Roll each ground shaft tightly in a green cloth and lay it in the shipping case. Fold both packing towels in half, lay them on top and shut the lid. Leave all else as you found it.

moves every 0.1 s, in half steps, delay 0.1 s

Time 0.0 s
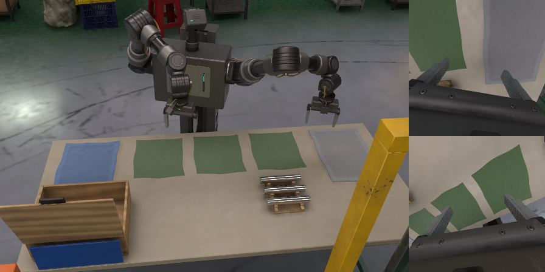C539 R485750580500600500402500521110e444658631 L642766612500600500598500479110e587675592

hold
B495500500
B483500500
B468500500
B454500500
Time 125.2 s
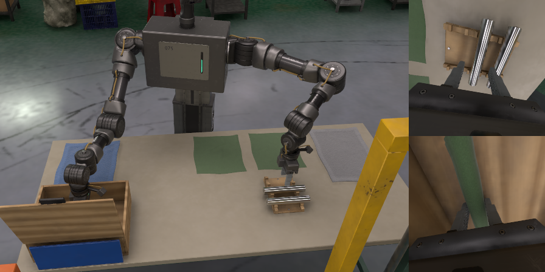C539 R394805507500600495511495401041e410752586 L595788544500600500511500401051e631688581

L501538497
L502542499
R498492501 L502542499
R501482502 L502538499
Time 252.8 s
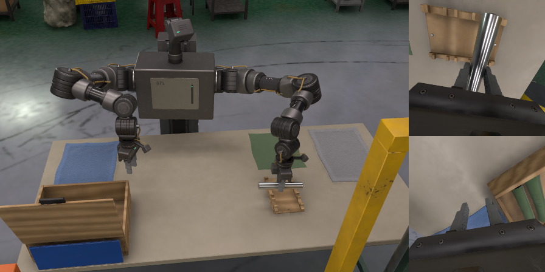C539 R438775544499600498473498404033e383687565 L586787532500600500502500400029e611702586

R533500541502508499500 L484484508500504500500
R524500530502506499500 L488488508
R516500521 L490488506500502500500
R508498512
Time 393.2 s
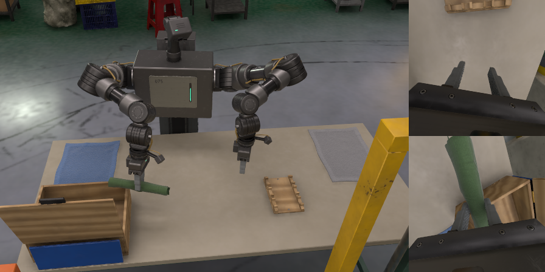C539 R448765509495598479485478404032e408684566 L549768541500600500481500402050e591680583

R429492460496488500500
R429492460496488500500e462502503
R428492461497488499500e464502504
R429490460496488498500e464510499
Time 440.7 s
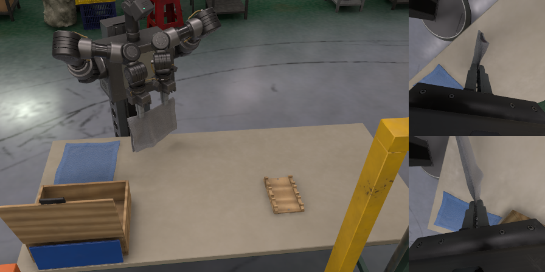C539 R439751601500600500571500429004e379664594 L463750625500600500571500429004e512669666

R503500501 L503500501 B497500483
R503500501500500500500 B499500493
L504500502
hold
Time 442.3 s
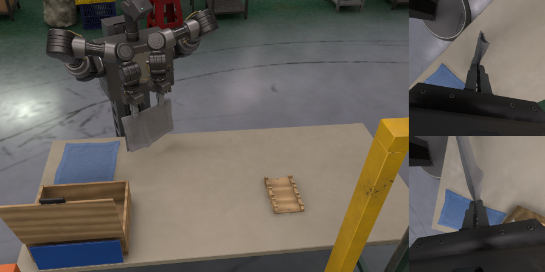C539 R434751601500600500568500427004e373664598 L460750624500600500568500426004e509669662

hold
hold
hold
hold
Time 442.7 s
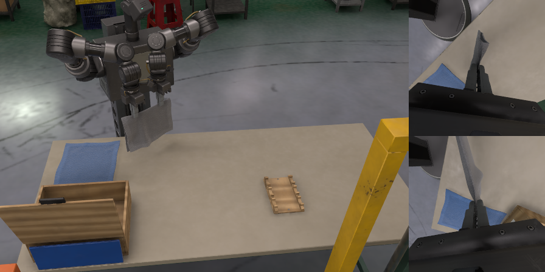C539 R434751601500600500568500427004e373664598 L460750624500600500568500426004e509669662

hold
hold
hold
hold
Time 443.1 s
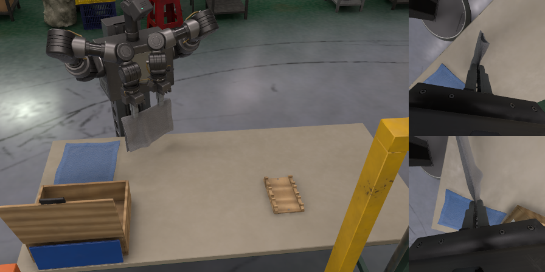C539 R434751601500600500568500427004e372664598 L460750624500600500568500426004e509669662

hold
hold
hold
hold
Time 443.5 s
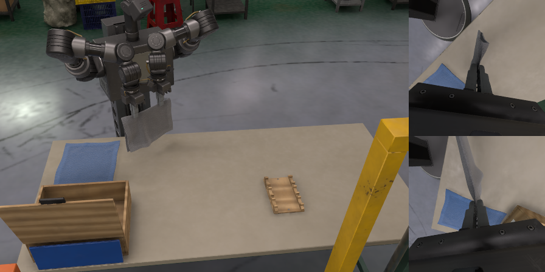C539 R434751601500600500568500427004e372664598 L460750624500600500568500426004e509669662

hold
hold
hold
hold
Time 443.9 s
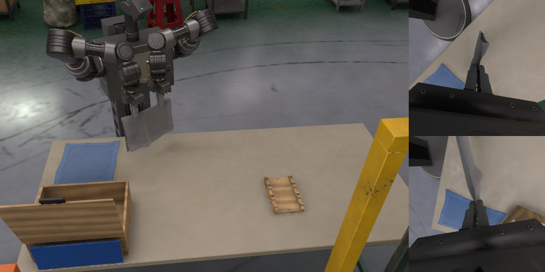C539 R434751601500600500568500427004e372664598 L460750624500600500568500426004e509669662

hold
B501500498
B506500490
B514500477
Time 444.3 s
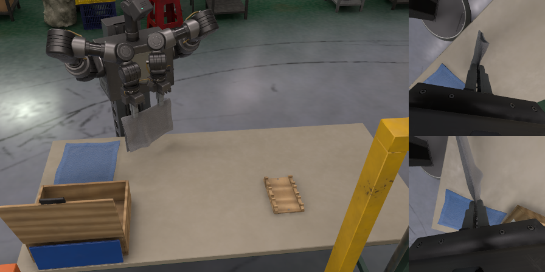C539 R434750601500600500568500426004e372664597 L460750624500600499567500426004e509669662

B522499464
B530499451
L497502492 B536498443
R496500498 B541498434
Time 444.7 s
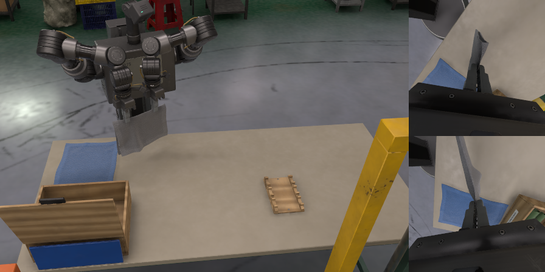C539 R425750590500600500559500419004e365664595 L453750610500600499558500419004e508669645

L497500499 B544497428
B547497425
B547497424
B546497427
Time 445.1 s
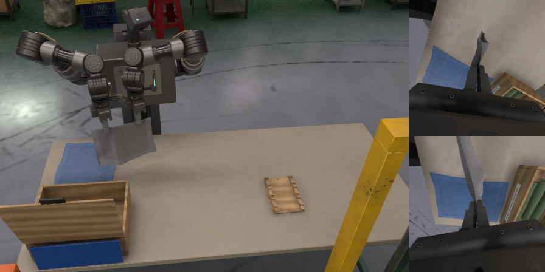C539 R405750573500600500540500408004e348664591 L437750586500600500539500408004e498669610

B544497429
B540497436
B533498446
B528498456
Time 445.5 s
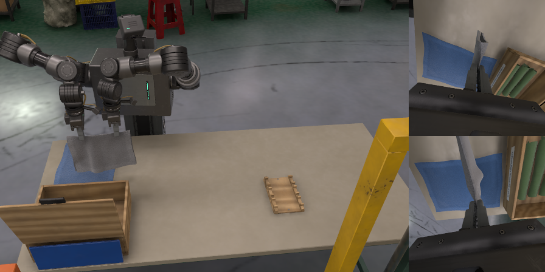C539 R383751561500600500520500402004e331664590 L418750567500600500520500402004e482669577

B520499468
R504498502 L504498502 B512499482
hold
R507498503
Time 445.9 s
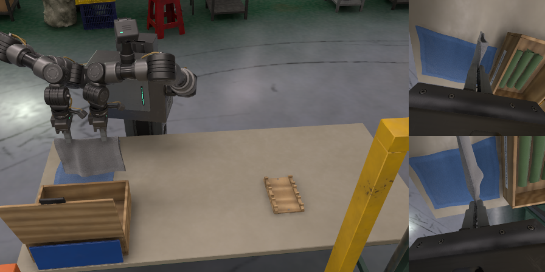C539 R374751557500600500512500401004e323664591 L409750561500600500511500401004e471669563

L504498502
hold
R497500499
hold
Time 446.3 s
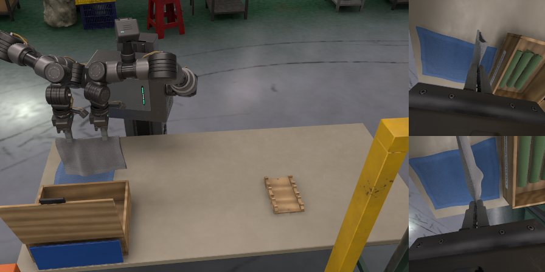C539 R375751557500600500512500401004e323664591 L409750561500600500512500401004e472669563

hold
hold
B500500500
hold
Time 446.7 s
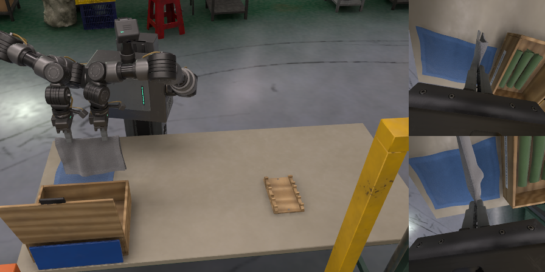C539 R375750558500600500512500401004e323664591 L409750561500600500511500401004e472669563

hold
hold
hold
hold
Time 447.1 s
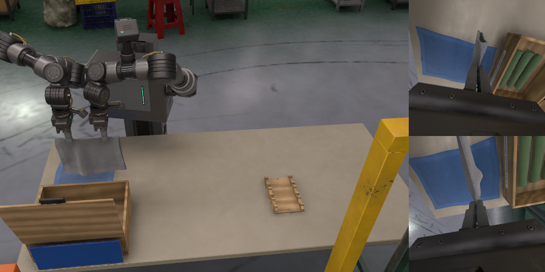C539 R375751558500600500512500401004e323664591 L409750561500600500511500401004e472669563

hold
hold
hold
hold
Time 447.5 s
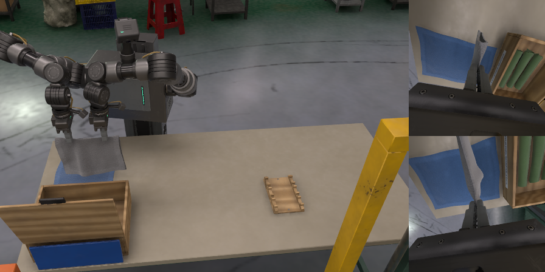C539 R375751557500600500512500401004e323664591 L409750561500600500511500401004e472669563

hold
hold
hold
hold
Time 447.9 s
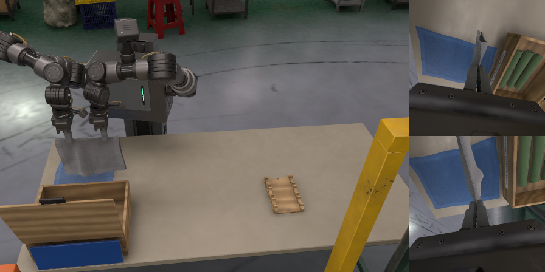C539 R375751558500600500512500401004e323664591 L409750561500600500511500401004e472669563

hold
R500500496 L500500496
R499500491 L499500491
R499500484 L499500484
R498500478 L500500478e498492508
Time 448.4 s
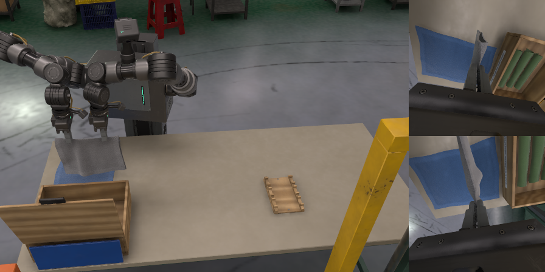C539 R375751557500600500512500401004e323664591 L409750560500600500512500401004e471669563

R498500471 L499500469e497484514
R499500465 L498500463e495488510
R497500459497502499500 L496500457497502499500
R498502452 L498502452
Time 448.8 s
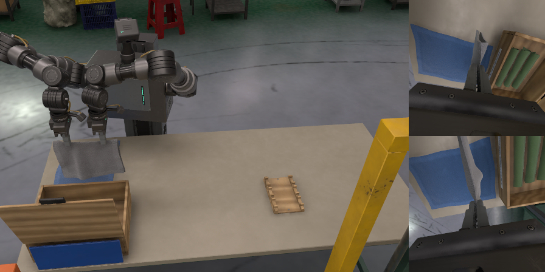C539 R374751551500600500512500401004e325665589 L409750555500600500511500401004e471667564

R497502447496502500500 L499502446496502500500
R499504446 L501502445
R499504446496502500500 L501504445496502500500
R501504445 L501504445494500499500
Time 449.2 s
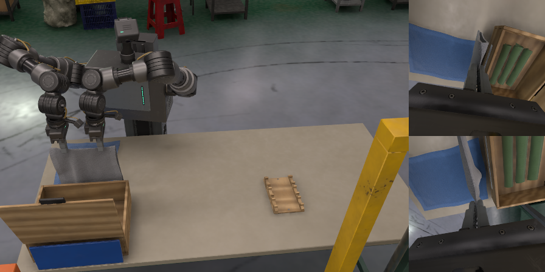C539 R374751541500600498511498401004e329667585 L408751545500600498511498401004e469668563

R501504445494500499500 L502504444494500499500
R503506446494500499500 L503504446494500499500
R504508447493502500500e525508484 L504508447493502500500
R506510446493502500500 L507512448492502498500
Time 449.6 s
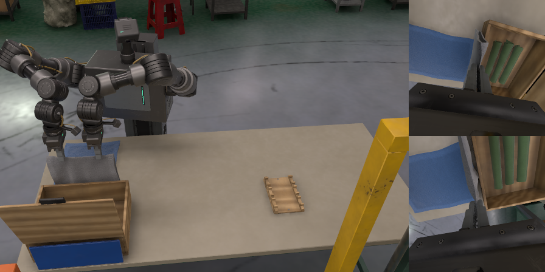C539 R374752530501600496511496401004e333669581 L409752534500600496511495401004e466671563

R506514446490500499500 L509516447490500499500
R506520446490500499500 L506520446490500499500
R504524447487502499500 L504524447490500499500
R505528449487502499500 L504526447489500498500
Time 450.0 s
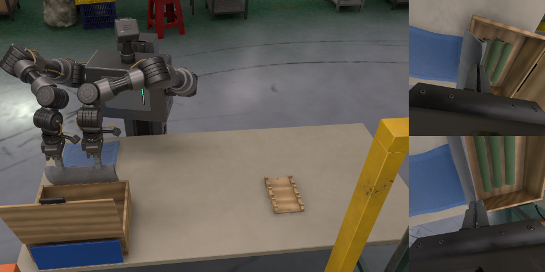C539 R375755520501600491511491401004e338672577 L410755523501600490510490401004e464674561

R505528452487500499500 L505528452487500499500
R504528455490500499500 L504528455487500499500
R504530457490500499500 L506530458490500499500
R505534459490500499500 L505532459490500499500
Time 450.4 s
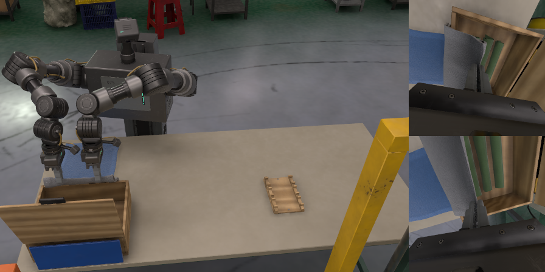C539 R376761510502599484510484402004e340678572 L411760513502599483510483402004e462678558

R504536462490500499500 L504538462490500499500
R504538462490500499500 L503540465490500499500
R503540467492500498500 L505540466493500500500
R504538469492500498500 L504538469493500500500
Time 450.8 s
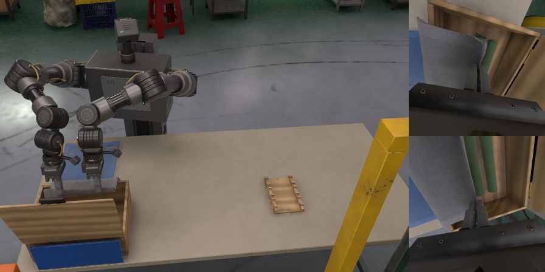C539 R377768502502598478510478403004e342684568 L412768505502597478510477403004e460684555

R502534477493500500500e507520488 L504534476493500500500
R503530482 L503528482
R501520487496500500500 L501520487494500499500
R502512492 L500514493
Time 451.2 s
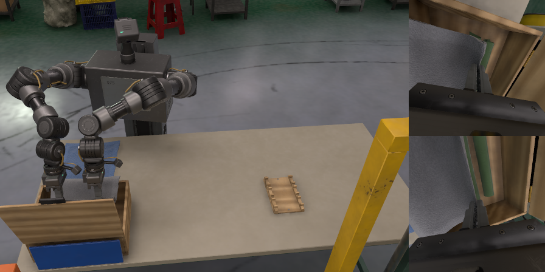C539 R378775497503597475510474404004e344689565 L412775500502597474510474404004e460689553

R500508496497500499500e491512496 L501508497
hold
hold
hold
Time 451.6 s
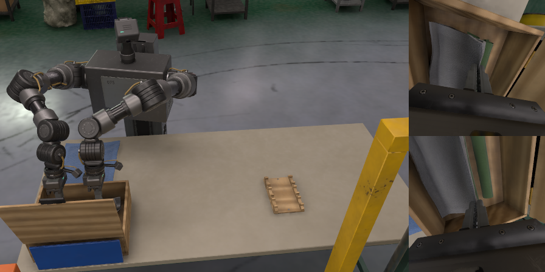C539 R378777495503596473510473404004e343691564 L412777499503596473510472404004e459691552

hold
hold
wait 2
R501502497497500499500 L501502497
R501504494 L500506493497500499500
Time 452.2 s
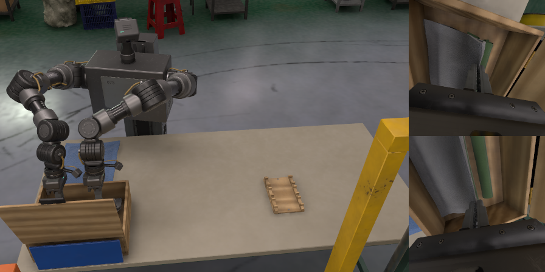C539 R378777495503596473510473404004e343691564 L413777499503596473510473404004e459691552

R500510488497500499500 L500512488
R501516483496500500500 L502514485496500500500e501522490
R502520480 L503518479494500499500
R503520479496500500500 L505520478494500499500
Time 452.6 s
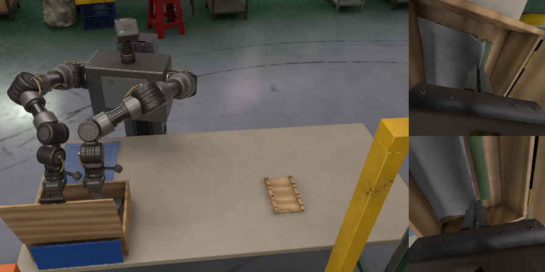C539 R378780493503596471510471405004e344693564 L413779496503596471510471405004e459693551

R501518476494500499500 L502520477494500499500
R501520476494500499500e503532486 L502518477
R503520475e506534487 L501520476496500500500e498530489
R503520475496500500500 L503520475496500500500e500532488
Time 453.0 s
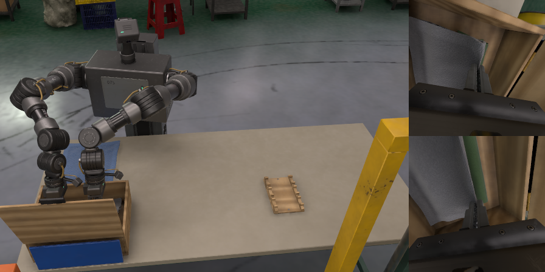C539 R379784488504595469510469406004e345698562 L413783492503595469510469406004e458698550

R503518475 L505520475e496532490
R504516476496500500500 L503516475496500500500e493528493
R501516476 L501516476e490532492
R503518475496500500500 L503518475
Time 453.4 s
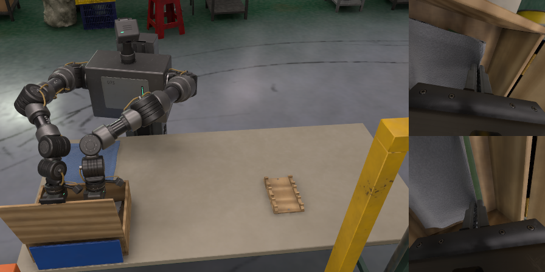C539 R379787483503594467510467406004e348703559 L414787487503594467510467406004e457704548

R503518472 L504518473497500499500
R504516473497500499500e520534490 L504518473
R502516477e521538489 L501516476
R500516478 L500514478497500499500
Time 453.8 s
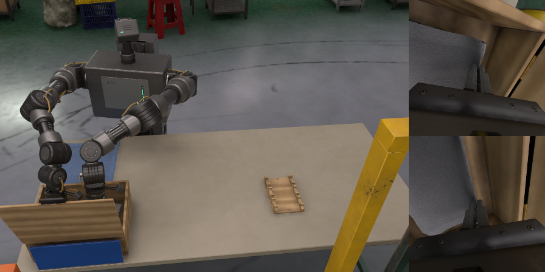C539 R380791478504594466511466406004e353709558 L414791482503594466510466406004e455709547

R500514481 L501512483
R502510485 L503510486e492526498
R502506489 L502508489
R502504492 L502506492
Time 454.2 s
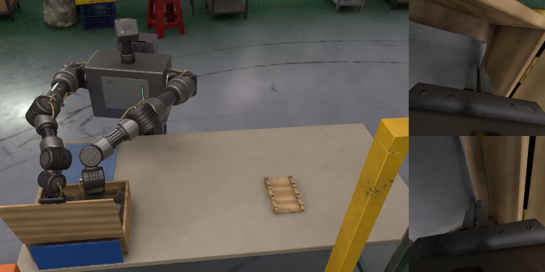C539 R380794475504594466510466407004e357714556 L415793478503594466510466407004e452714548

hold
hold
R500500500 L500500500
hold
hold
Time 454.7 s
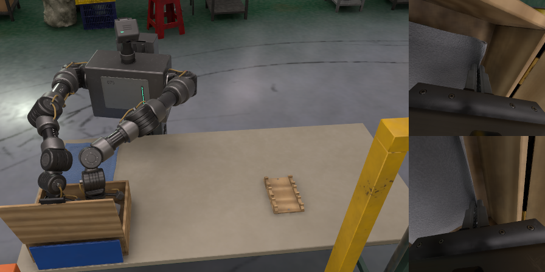C539 R380794474504594466510466407004e359715556 L415794477503594466510465407004e452716547

R499500498500500500510 L500500500500500500510
R499502498500500500522 L501502497500500500522
R501502497
R501500494 L500500496
R501496494 L500496496
